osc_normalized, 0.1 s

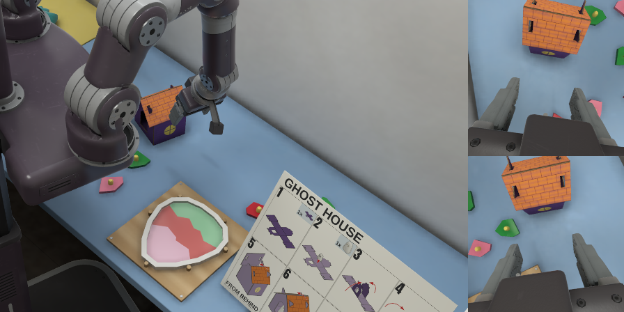R 355 -36 168, 2 44 -90, 100 -3 0, 70. L 367 227 170, -2 -43 -90, -100 4 1, 70. Base. Camera -377 -1076 1419, 44 52 -74, 82 -56 10

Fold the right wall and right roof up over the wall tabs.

done
